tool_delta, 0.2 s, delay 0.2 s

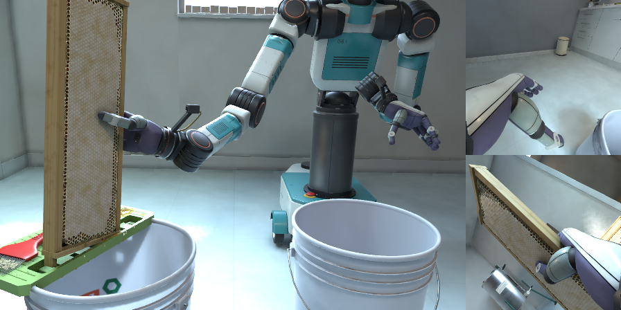R -234 101 685, -31 -28 -91, -90 -23 37, 22, tips 18 42 119, 20 82 124, 3 77 126, -13 75 120, -28 78 107. L 499 208 1037, -12 75 -65, -98 0 19, 93, tips 15 10 122, 21 -103 119, 4 -105 123, -13 -106 119, -28 -102 98. Camera 705, 0 24 97, 100 -2 0

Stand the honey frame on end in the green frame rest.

R498494504498497497485t503529480i500491500m502475492r500499500l500500500 L501499500500500500500
